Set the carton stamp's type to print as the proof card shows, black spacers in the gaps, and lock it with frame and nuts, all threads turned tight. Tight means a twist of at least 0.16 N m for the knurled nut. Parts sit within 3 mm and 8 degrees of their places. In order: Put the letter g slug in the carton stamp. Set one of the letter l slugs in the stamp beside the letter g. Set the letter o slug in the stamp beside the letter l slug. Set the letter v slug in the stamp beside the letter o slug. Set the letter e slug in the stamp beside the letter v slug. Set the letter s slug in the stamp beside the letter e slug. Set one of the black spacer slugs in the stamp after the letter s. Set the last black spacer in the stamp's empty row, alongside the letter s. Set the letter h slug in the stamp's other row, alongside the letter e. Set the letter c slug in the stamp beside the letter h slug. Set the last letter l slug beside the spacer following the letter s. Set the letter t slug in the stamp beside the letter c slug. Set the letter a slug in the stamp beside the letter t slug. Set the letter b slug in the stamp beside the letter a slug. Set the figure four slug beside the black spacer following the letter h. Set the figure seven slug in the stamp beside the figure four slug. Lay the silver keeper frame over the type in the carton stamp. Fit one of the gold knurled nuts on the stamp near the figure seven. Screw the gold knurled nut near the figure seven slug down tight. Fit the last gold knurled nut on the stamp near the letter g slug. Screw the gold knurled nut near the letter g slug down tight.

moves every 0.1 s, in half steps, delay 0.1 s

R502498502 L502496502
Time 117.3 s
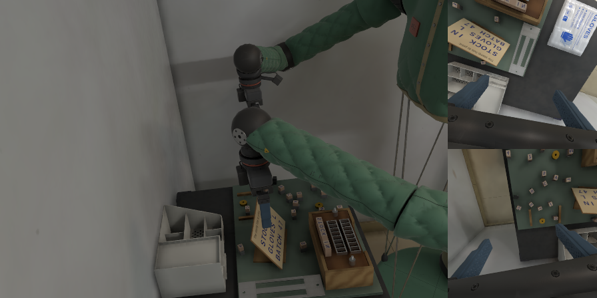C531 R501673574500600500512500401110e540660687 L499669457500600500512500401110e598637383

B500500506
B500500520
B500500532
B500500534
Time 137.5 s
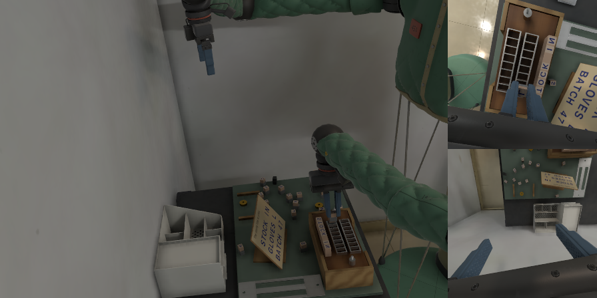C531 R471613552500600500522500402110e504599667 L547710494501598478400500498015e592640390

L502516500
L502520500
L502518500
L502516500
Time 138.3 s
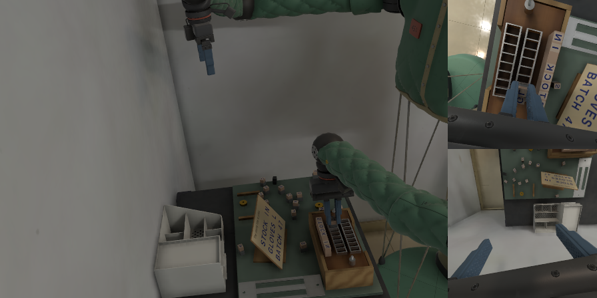C531 R472613552500600500522500402110e504599667 L547718494501598478400500498015e593643391

hold
hold
L500498502500500500510
hold
hold
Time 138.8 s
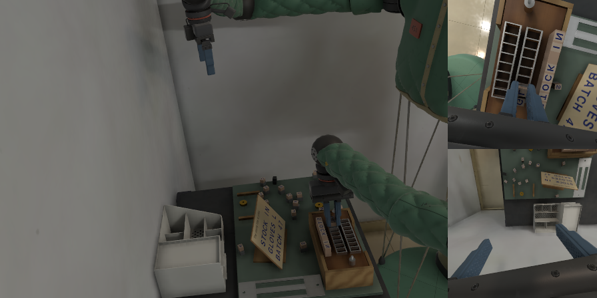C531 R472613552500600500522500402110e504599667 L547718494501598478400501498023e592643391

hold
L504490500
L504476500
L494460514500496500500
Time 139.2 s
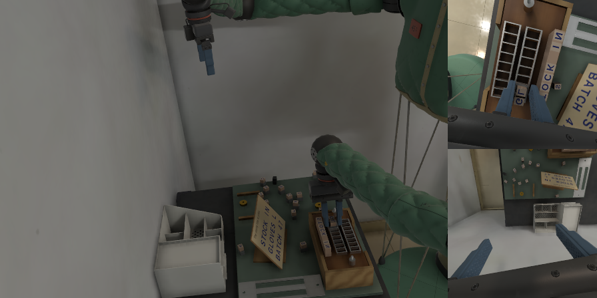C531 R471613552500600500522500402110e504599667 L547717494501598478400500498025e593643391

L483448537500492500500
L468456563500484500500e433506546
L455480587500472500500e416528574
L451504599500462500500e419546590
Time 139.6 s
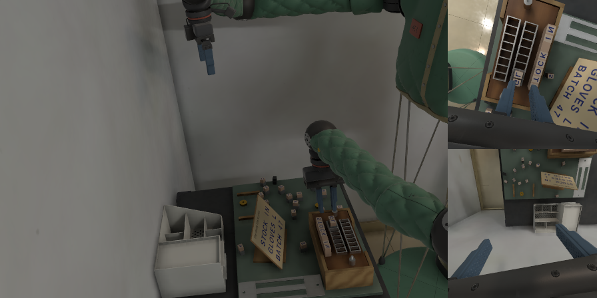C531 R472613552500600500522500402110e504599667 L542708504503598478401500488025e580645400

L449516606500458500500
L451520603500458500500e421526596
L453520599500460502500e423508590
L449518600500460502500e437522594
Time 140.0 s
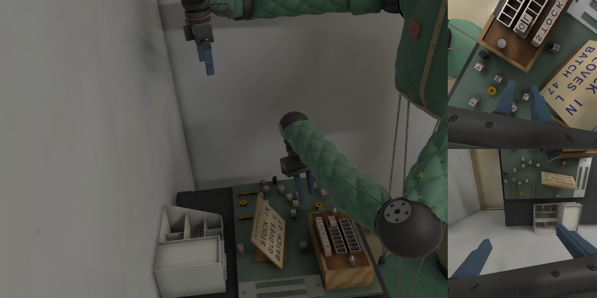C531 R471613553500600500522500402110e504599667 L532712524510597480408501462025e567651416

L451522599500460502500e453540597
L451522599502460502500e461542599
L449520600502460502500
L449522600500458502500
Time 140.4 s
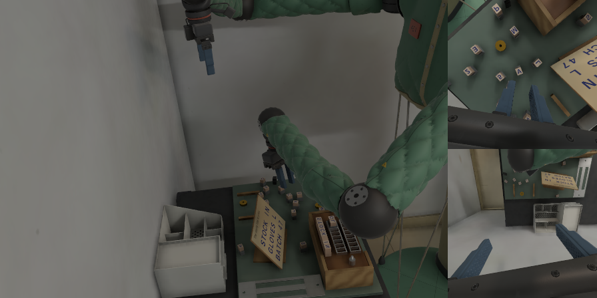C531 R471613553500600500522500402110e504599667 L518717549515598484427500432025e553660443

L449522598500460502500
L453524593500466502500
L456526585502474502500
L468526563502484502500e484510572
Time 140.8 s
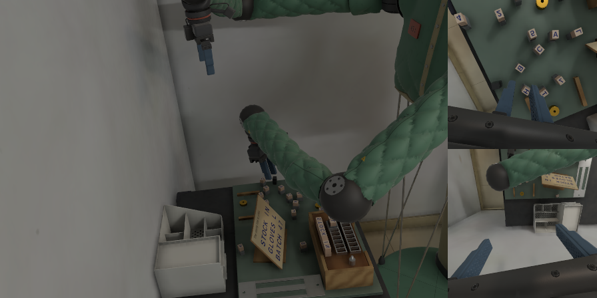C531 R471613553500600500522500402110e504599667 L508722568519597487446500416025e550665460

L483526531
L494518510
hold
L502498498
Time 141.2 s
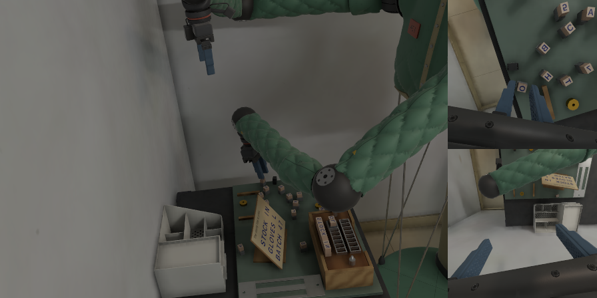C531 R471613553500600500522500402110e504599666 L503728578519598489453500412025e548667470

hold
hold
hold
hold
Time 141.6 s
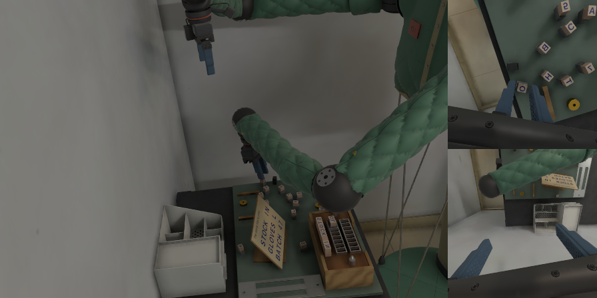C531 R471613553500600500522500402110e504599667 L503728578519598490452500412025e548667470

L502496496
hold
hold
hold
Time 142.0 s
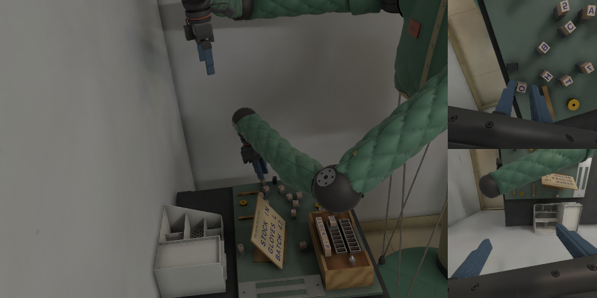C531 R471613553500600500522500402110e504599667 L503728578519598490452500412025e548667470

hold
L496504502500502500500
L490514504500504500500
L492520504
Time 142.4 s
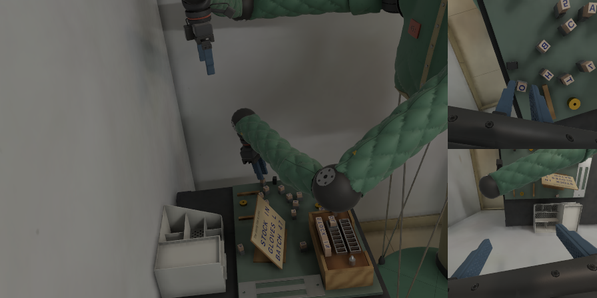C531 R471613553500600500522500402110e504599667 L502730578519598489451500413025e548667471

L498522500500500500485
L502514498
hold
hold
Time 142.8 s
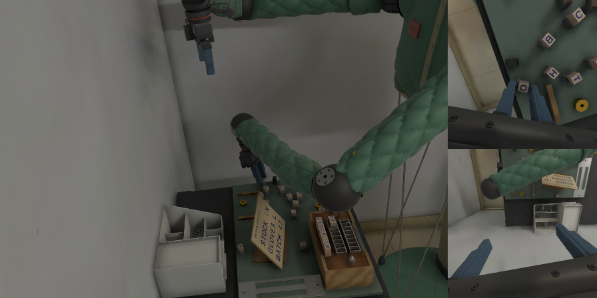C531 R471613553500600500522500402110e504599667 L502734579519598489451500413016e548669472

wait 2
L502496498
L502482498
L504464494500498500500
L517444471500488500500
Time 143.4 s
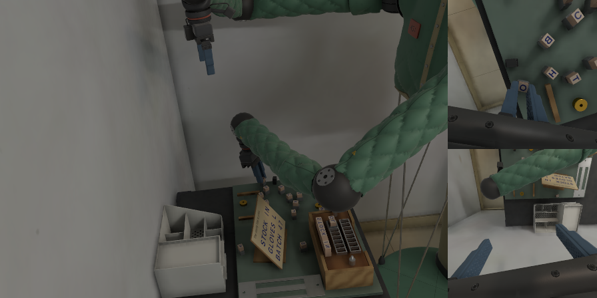C531 R471613553500600500522500402110e504599667 L502731578519598489451500413015e548668471

L532432447500472500500
L546440421500450500500
L555456404500432500500e555516396
L559470398500424498500e553494380
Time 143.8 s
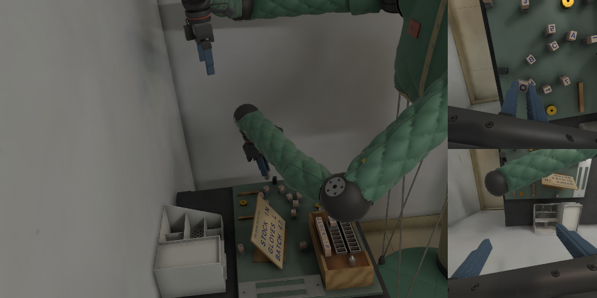C531 R471613553500600500522500402110e504599667 L509719565520598495478500403015e556669452

L559474394500418498500e564494378
L559476394500418498500
L559478398500420500500
L557480396500422500500
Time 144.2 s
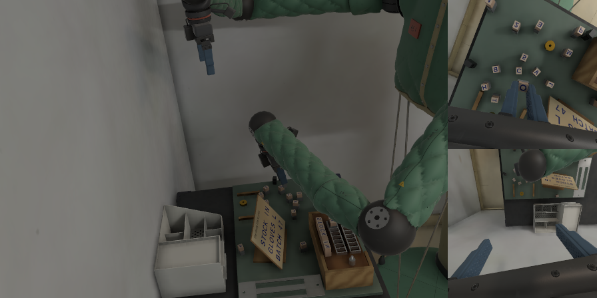C531 R471613553500600500522500402110e504599667 L521713542520598508538500407015e574671425

L557478392500420498500
L555478396500420498500e611494407
L555478394500420500500
L553480394500422500500
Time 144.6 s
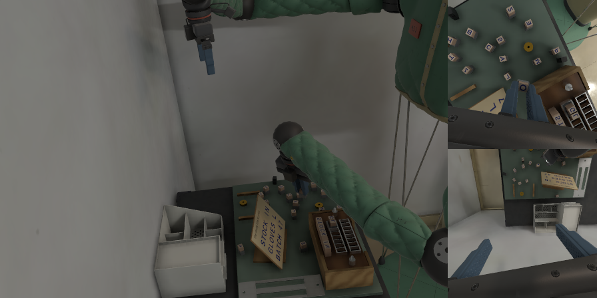C531 R472613553500600500522500402110e504599667 L533709519512598518584500446015e601670403

L555482392500424500500
L551492402500440500500
L547504413498456498500
L530516443498476498500e563486472
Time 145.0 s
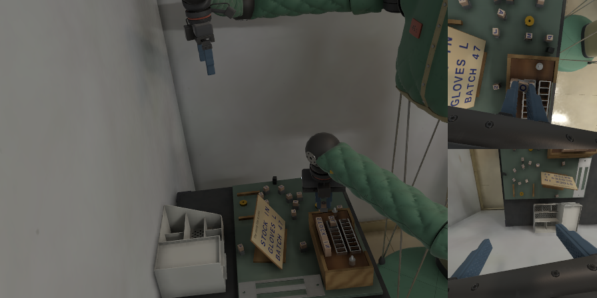C531 R472613552500600500522500402110e504599667 L543706498502598522600500491015e622665390

L513522474e534504491
L504516494500498500500
hold
hold
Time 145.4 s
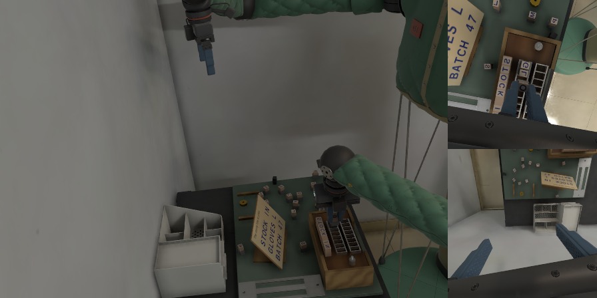C531 R471613552500600500522500402110e504599667 L547710490500598522600500503015e633663386

L504496502
hold
hold
L500498504
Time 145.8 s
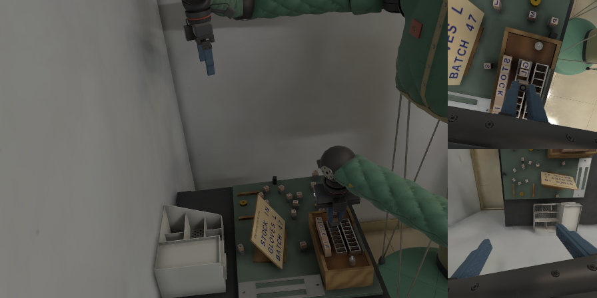C531 R472613552500600500522500402110e504599667 L548710490500598522600500502015e633662385

L500498506
hold
hold
hold
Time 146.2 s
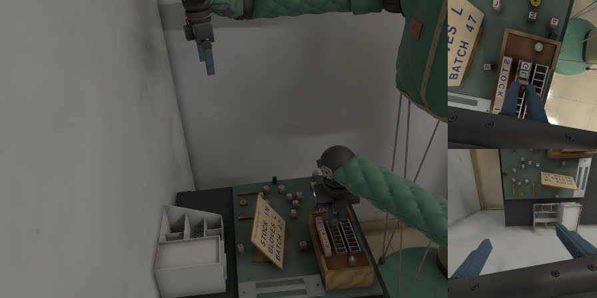C531 R471613552500600500522500402110e504599667 L547710490500598522600500502015e633663386

L502508502
L500518504500500502500
L500520504
L500518502
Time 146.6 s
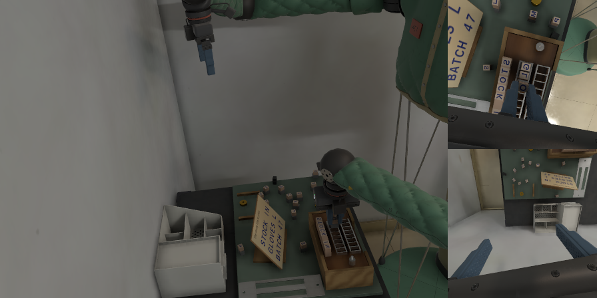C531 R472613552500600500522500402110e504599667 L547714491499598522600500502015e633664386

L500516502
L502512502
L502512502
L500512502
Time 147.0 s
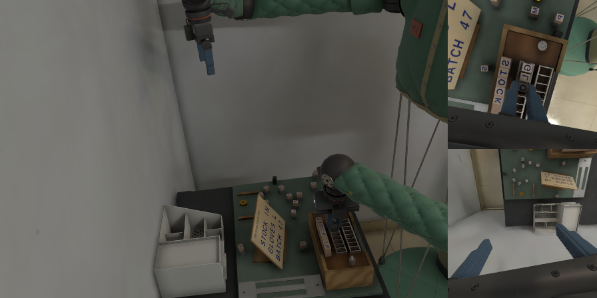C531 R472613552500600500522500402110e504599667 L547717491499598522600500502015e634665387

hold
L500500500
hold
hold
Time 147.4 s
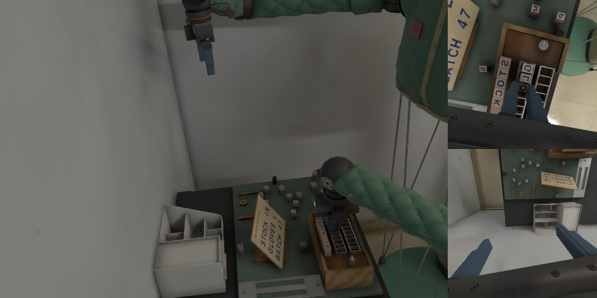C531 R472613552500600500522500402110e504599667 L547718491499597522600500502015e634666387

L500498502498498502510
hold
hold
hold
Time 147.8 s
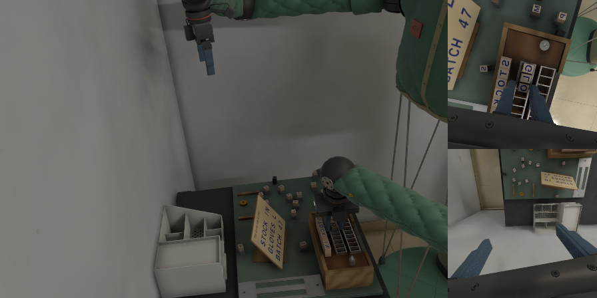C531 R471613552500600500522500402110e504599667 L547718491499598522600501503025e634666387

L502488502
L502474502
L496448502498506500500
L484418502498516500500
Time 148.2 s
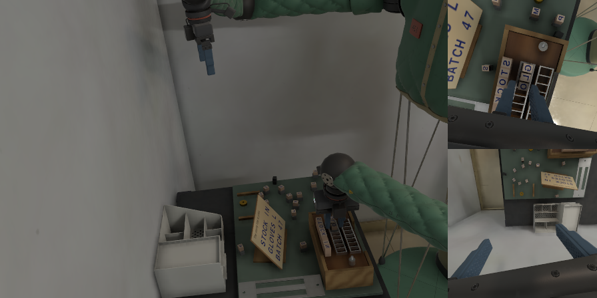C531 R472613552500600500522500402110e504599667 L547713491499598521600501501025e633664387

L456410505496530500500
L424426506492546500500
L398450511490556500500e373488538
L386476511490560502500e373488546
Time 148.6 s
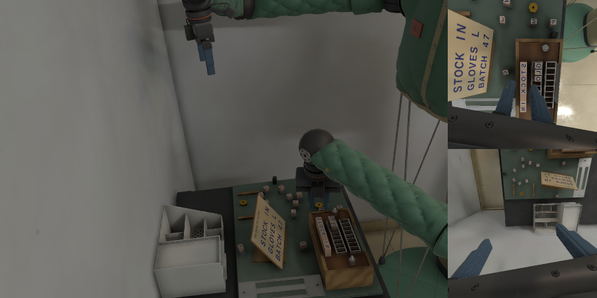C531 R471613552500600500522500402110e504599667 L531697492504599516595501469025e612661391

L380494512490562504500e381490551
L380502512492560506500e390488555
L382504509492558506500e400484555
L382512509492560508500e406482555
